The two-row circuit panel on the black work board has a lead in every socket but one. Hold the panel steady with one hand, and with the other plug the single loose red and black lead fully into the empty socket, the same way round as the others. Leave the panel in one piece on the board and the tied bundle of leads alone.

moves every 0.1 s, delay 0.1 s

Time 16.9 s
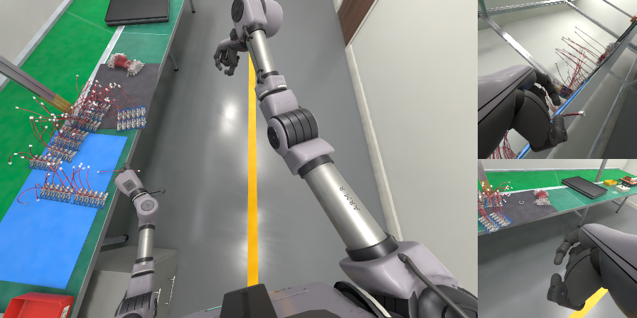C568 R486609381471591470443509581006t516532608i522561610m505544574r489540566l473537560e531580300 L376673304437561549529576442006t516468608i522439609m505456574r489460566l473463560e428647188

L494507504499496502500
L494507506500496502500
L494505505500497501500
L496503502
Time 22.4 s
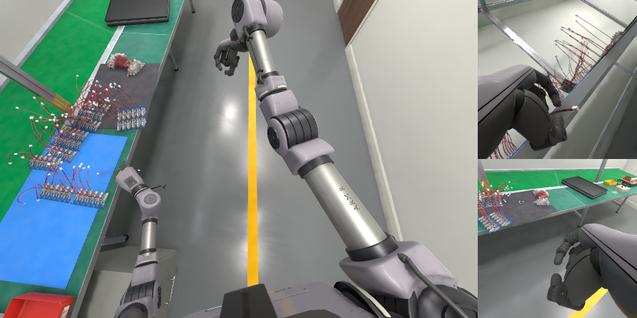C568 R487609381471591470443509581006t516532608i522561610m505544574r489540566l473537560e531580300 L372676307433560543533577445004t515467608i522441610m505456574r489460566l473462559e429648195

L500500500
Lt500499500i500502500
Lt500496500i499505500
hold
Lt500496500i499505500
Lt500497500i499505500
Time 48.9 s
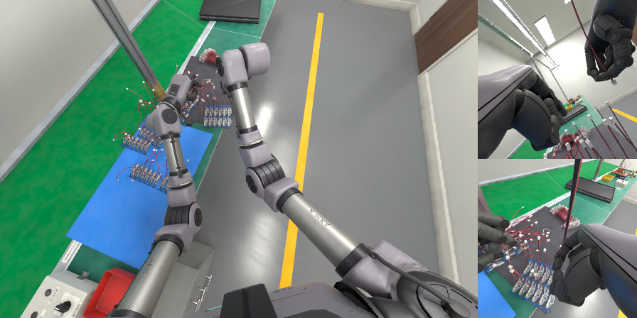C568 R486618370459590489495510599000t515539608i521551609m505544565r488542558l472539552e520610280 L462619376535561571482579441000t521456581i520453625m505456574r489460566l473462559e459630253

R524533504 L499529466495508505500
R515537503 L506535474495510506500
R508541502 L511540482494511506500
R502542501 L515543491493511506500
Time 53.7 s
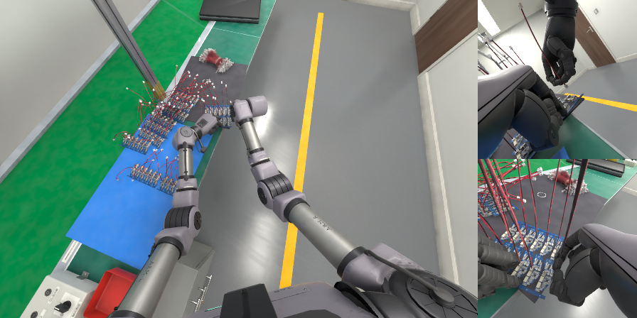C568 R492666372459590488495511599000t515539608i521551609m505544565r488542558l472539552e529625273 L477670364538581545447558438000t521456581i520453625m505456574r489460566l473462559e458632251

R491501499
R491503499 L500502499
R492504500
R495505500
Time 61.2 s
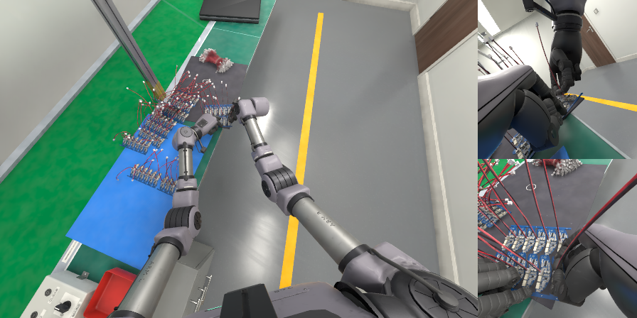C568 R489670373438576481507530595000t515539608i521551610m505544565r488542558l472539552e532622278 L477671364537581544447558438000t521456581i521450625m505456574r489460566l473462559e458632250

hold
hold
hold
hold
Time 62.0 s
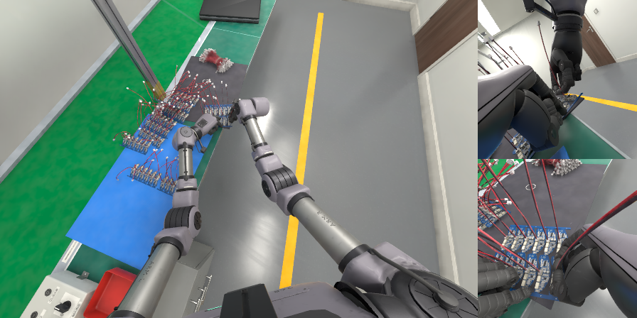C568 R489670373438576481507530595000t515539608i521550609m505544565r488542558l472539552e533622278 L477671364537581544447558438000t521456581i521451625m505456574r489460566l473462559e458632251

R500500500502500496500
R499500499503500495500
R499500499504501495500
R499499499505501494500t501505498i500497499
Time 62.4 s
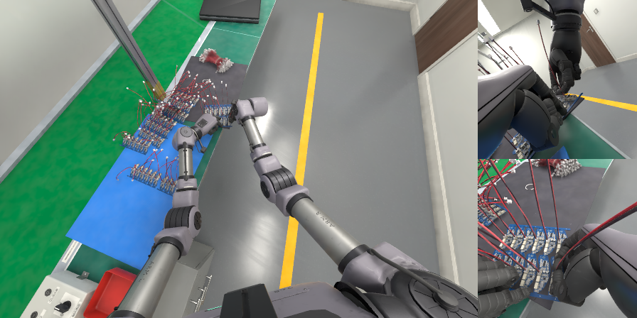C568 R489670373442579482508527596000t515539609i521550609m505544565r488542558l472539552e531622277 L477671364537581544447558438000t521456581i521451625m505456574r489460566l473462559e458632250

R498500498505501493500t501503498
R498500498505500493500t501504498i500497499
R499500498505500493500
R498500499504500493500 Li500497501
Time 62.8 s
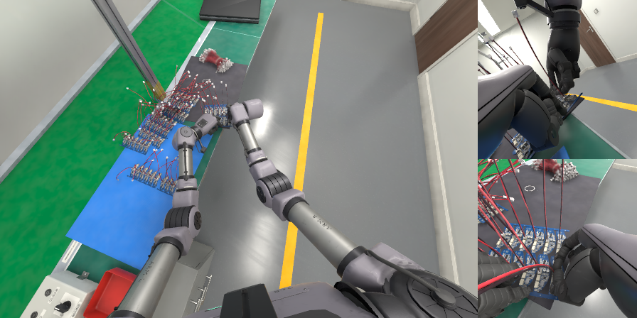C568 R489670373449585489512519597000t515540608i521549609m505544565r488542558l472539552e528624274 L477671364537581544447558438000t521456581i521451625m505456574r489460566l473462559e458632251

R498500499504500494500
R499500499503500495500 Li500497500
R499501498502500496500t501503499r500500501 Li500499499
R499501499t501502499i500498499m500500501r500499501l500500501 Li500500499
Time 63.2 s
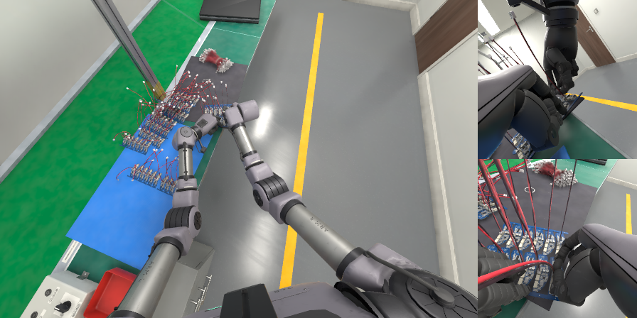C568 R489670373457590494513513598000t515540608i521549609m505544565r488542558l472539552e525624272 L477671363537581544447558438000t521456581i521449626m505456574r489460566l473462559e458632251

Rm500500502r500499502 Li500498500
Rl500500502
Rm500500502 Li500496501
Rr500500501
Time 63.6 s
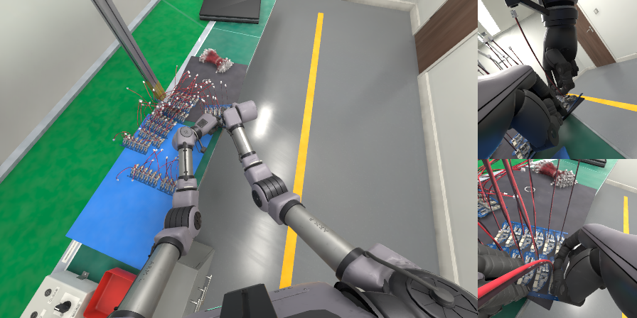C568 R488670373459591495513512598000t515540608i521549609m505544567r488541559l473539554e525624271 L477670364537581544447558438000t521456581i520452625m505456574r489460566l473462559e458632250

hold
Rl500499500 Li500495501
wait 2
Rt501500500i500501500m500500502r500499502l500500501
Rt501496500i501507500m500500504r500499504l500499503
Rt501494500i501510500m500500506r500499505l500499505
Rt501494500 Li500495501
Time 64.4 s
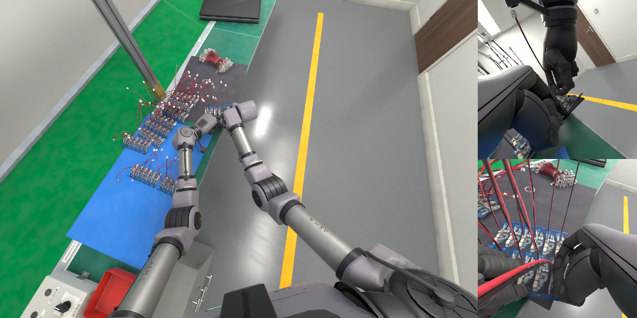C568 R488670373459591495513512598000t515539608i521550609m505544569r489541561l473538555e525624272 L477671364537581544447558438000t521456581i521451625m505456574r489460566l473462559e458632250

Ri500505501r500500502
hold
hold
hold
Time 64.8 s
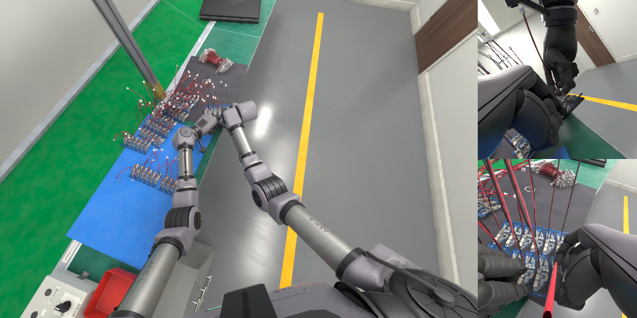C568 R488670372459591495513512598003t516533608i522559609m505544574r489540566l473537560e525624271 L477671363537581544447558438000t521456581i521451625m505456574r489460566l473462559e458632250

R500500500501496500500
R500500500501492500500
R499500500500490501500
R498501500500489501500
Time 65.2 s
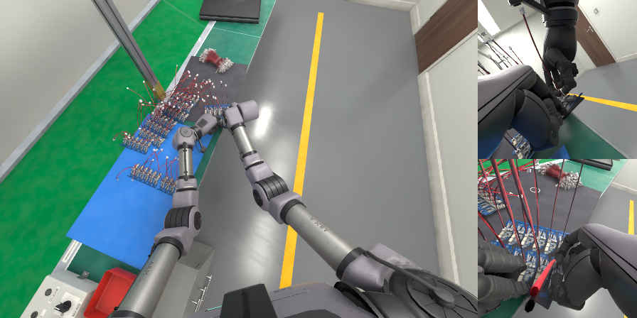C568 R488670372459591493506511599004t516533608i522560610m505544574r489540566l473537560e526624272 L477671363537581544447558438000t521456581i521450625m505456574r489460566l473462559e458632251

R498501500500490501500
R499501500501492501500
hold
R499501499
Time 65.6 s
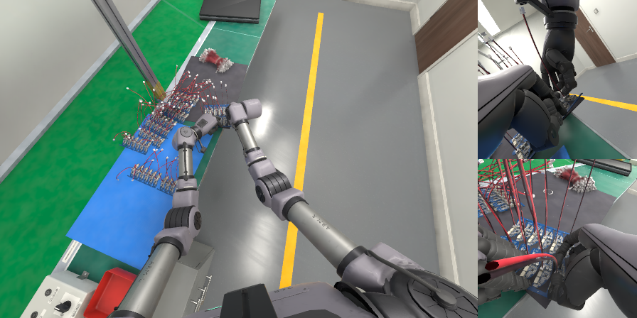C568 R488671372459590488493510599004t516533608i522560610m505544574r489540566l473537560e528623275 L477671363537581544447558438000t521456581i521451625m505456574r489460566l473462559e458632250

hold
hold
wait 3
R501499500
hold
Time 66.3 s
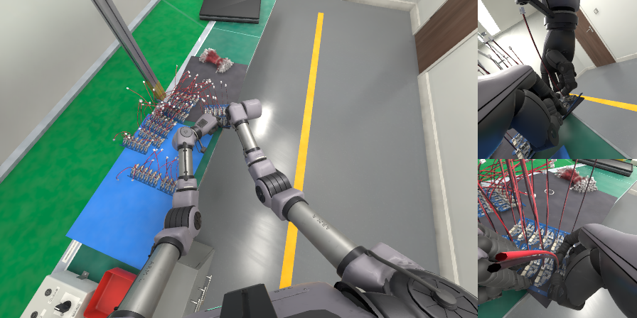C568 R487671372459590488493510599004t516533608i522560610m505544574r489540566l473537560e528623275 L477671363537581544447558438000t521456581i521450625m505456574r489460566l473462559e458632250

R501499501
Rt500502500i500498500
Rt500506500i500495500
hold
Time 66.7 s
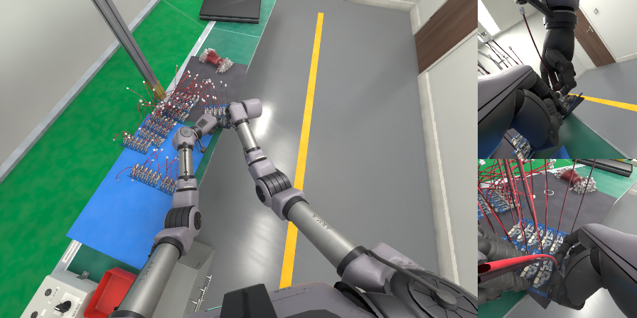C568 R487670372459590488493510599003t516533608i522560610m505544574r489540566l473537560e528623275 L477671363537581544447558438000t521456581i521450625m505456574r489460566l473462559e458632250

Ri500495500
Rt500503500i500495499
Ri500495499
Rt500499500i500499500
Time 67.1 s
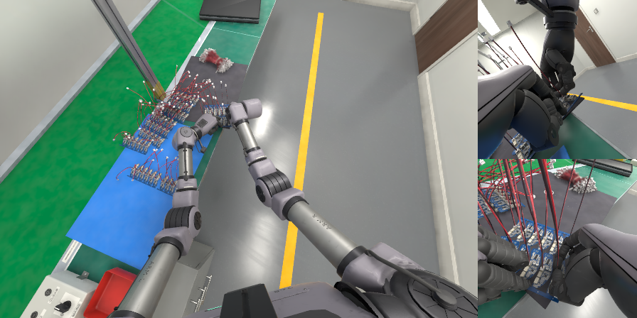C568 R487670372459590488493510599000t516539608i521553610m505544574r489540566l473537560e528623275 L477671363537581544447558438000t521456581i521450625m505456574r489460566l473462559e458632250

Rt500501499i500498499m500500499r500500499l500500499
Rt501503498i500497498m500500497r500500497l500500497
hold
Rt501504498i500497498m500500497r500500497
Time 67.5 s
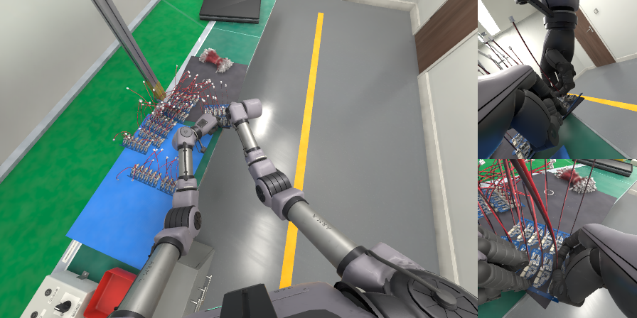C568 R487670372459590488493510599000t516539608i521551609m505544572r489540564l473537558e528623275 L477671363537581544447558438000t521456581i521450625m505456574r489460566l473462559e458632250

Rm500500497r500500497l500500498
Rm500500497l500500498
Rm500500497r500500497l500500498
Rm500500497l500501498
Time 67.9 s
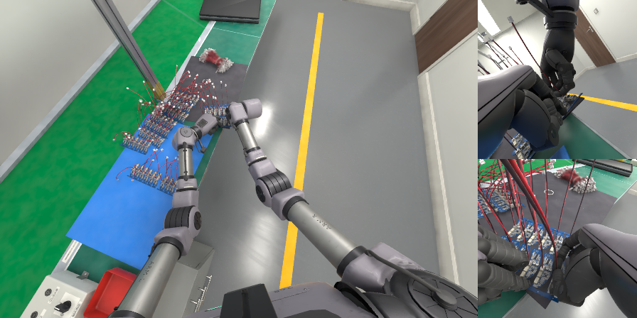C568 R487670372459590488493510599000t516539608i521551609m505544569r489540561l473537555e528623275 L477671363537581544447558438000t521456581i521450625m505456574r489460566l473462559e458632250

Rm500500497r500501498
R501502500
R501504500m500500498r500501499l500501499
R500504499
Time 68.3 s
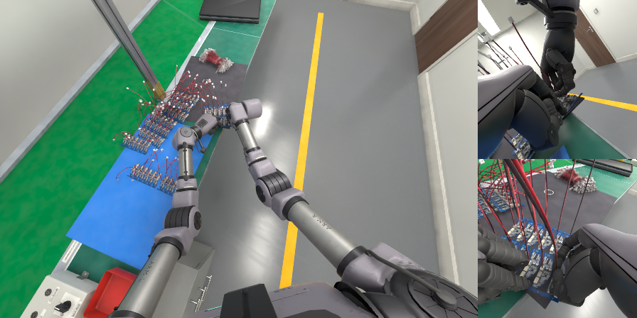C568 R488671373459590488493510599000t516539608i521551609m505544565r488541558l473538554e528623275 L477671363537581544447558438000t521456581i521450625m505456574r489460566l473462559e458632250

R500504499
R500504499
hold
R500503499
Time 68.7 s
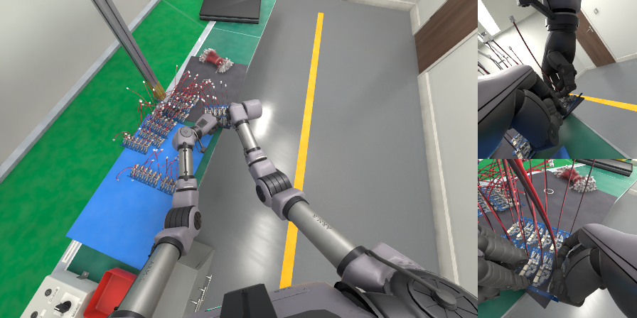C568 R488672373459590488493510599000t516539607i521551608m505544564r488542558l473539553e528623275 L477671363537581544447558438000t521456581i521451625m505456574r489460566l473462559e458632250

hold
hold
R500504499
R500505499
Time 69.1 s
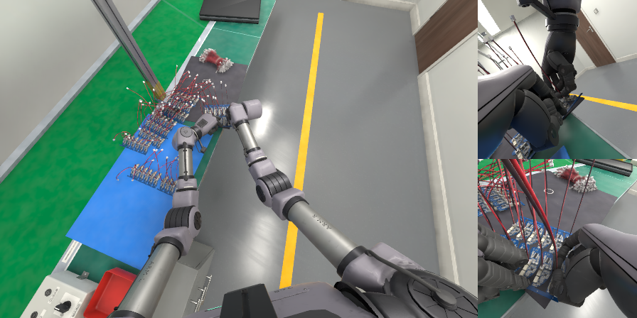C568 R488672373459590488493510599000t516539607i521551608m505544564r488542558l473539553e528623275 L477671364537581544447558438000t521456581i521451625m505456574r489460566l473462559e458632250

R500505499
R500505499
R500506499
hold
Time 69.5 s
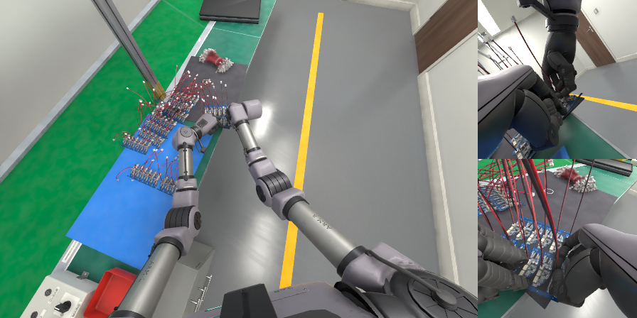C568 R488672373459590488493510599000t516539607i521551608m505544564r488542558l473539553e528623275 L477671364537581544447558438000t521456581i521451625m505456574r489460566l473462559e458632250

hold
hold
hold
hold
hold
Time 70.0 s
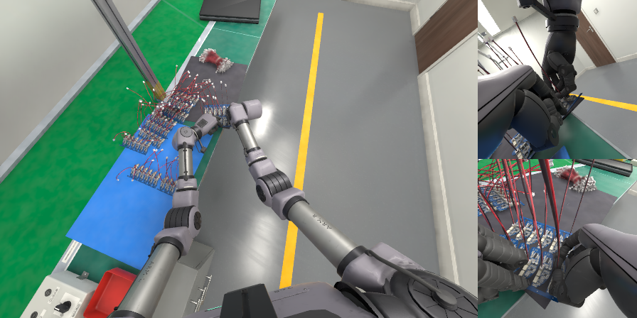C568 R488672373459590488493509599000t516539607i521551608m505544564r488542558l473539553e528623275 L477671364537581544447558438000t521456581i521450625m505456574r489460566l473462559e458632250

hold
R500506497t500506499i500496499r500501499l500501499
Rt500507498i500495498m500501499
Rr500501498l500501499
R500507497l500500499
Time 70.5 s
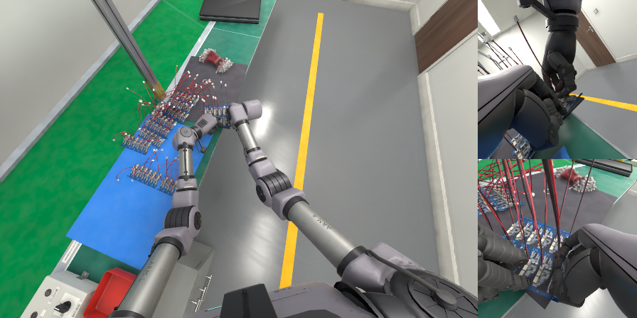C568 R488672373459590488493509599000t516539607i521551608m505545564r488542557l472540552e528623275 L477671364537581544447558438000t521456581i521450625m505456574r489460566l473462559e458632250

Rm500500499
hold
R500506496
hold
hold
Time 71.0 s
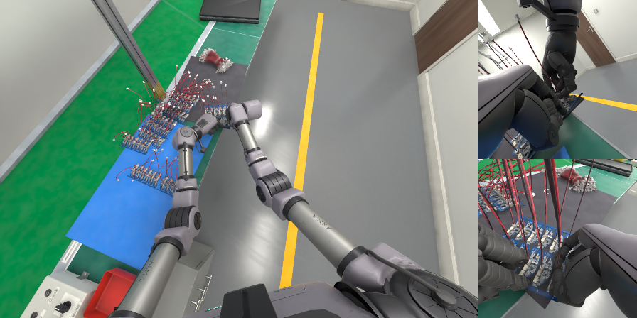C568 R488672373459590489493509599000t516539607i521551608m505545563r488543556l472540551e528623275 L477671364537581544447558438000t521456581i521451625m505456574r489460566l473462559e458632250

hold
hold
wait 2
R501507496
hold
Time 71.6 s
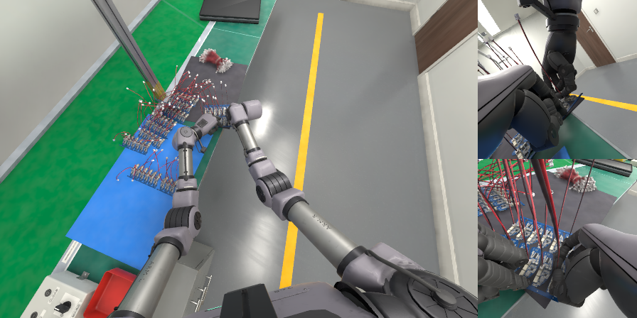C568 R488672373459590489493509599000t516539607i521551608m505545563r488543556l472540551e528623275 L477671364537581544447558438000t521456581i521451625m505456574r489460566l473462559e458632250

hold
R500503498
R500505497
hold
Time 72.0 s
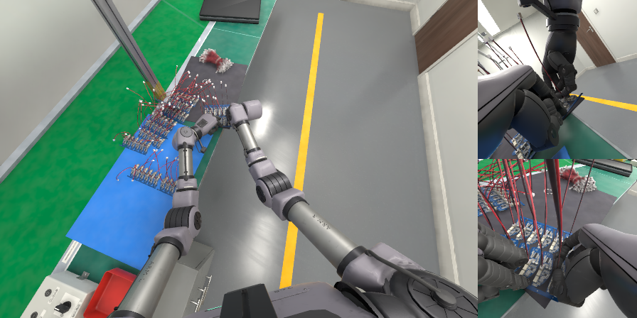C568 R488672373459590488493510599000t516539607i521551608m505545563r488543556l472540551e528623275 L477671364537581544447558438000t521456581i521451625m505456574r489460566l473462559e458632250

R500504498
hold
R500503498
hold
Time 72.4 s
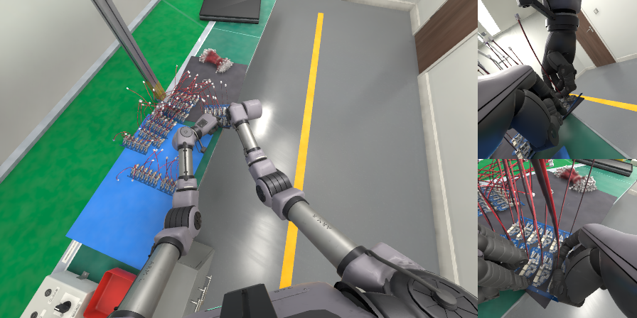C568 R488672373459590488493510599000t516539607i521551609m505545563r488543556l472540551e528623275 L477671364537581544447558438000t521456581i521451625m505456574r489460566l473462559e458632250

hold
hold
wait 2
R500502499
R500501499
